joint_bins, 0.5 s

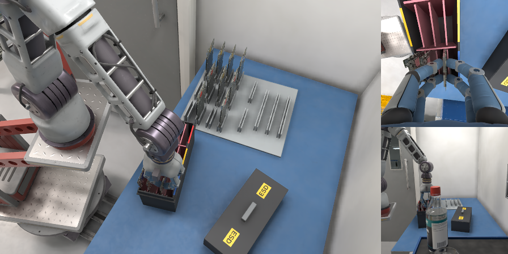R joints 23 14 130 0 37 -14, 643 -153 149, -4 2 -100, 99 -16 -4, 4, tips 18 -9 147, 18 11 146, -18 10 147, -18 -9 147. Torso joints 384. Base. Camera 763 -469 916, -8 54 -84, 99 14 0

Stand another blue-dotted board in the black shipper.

129 119 128 128 137 127 20 128 125 128 128 131 128 128 131 128 128 125 128 128 128 128 128
